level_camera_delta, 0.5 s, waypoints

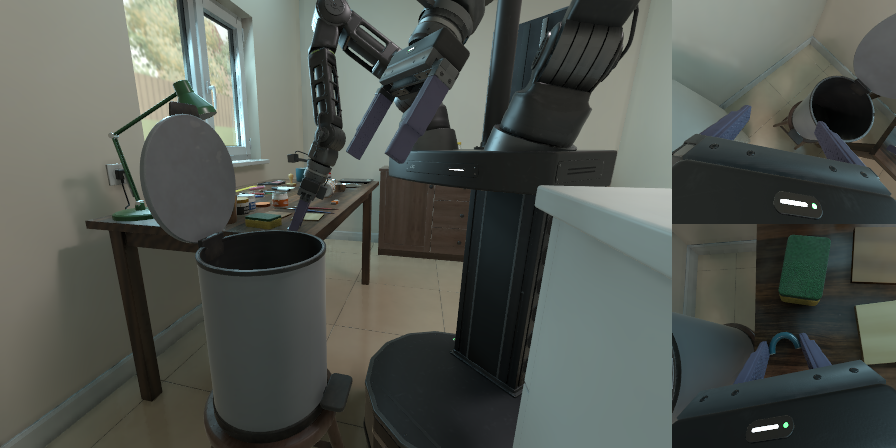R -116 220 850, -39 92 2, 5 0 100, 53. L 51 4 415, -50 85 -18, -34 0 94, 110. Camera 987, 0 25 97, 100 0 0

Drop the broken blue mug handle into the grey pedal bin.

R500450497500498500490 L500500500
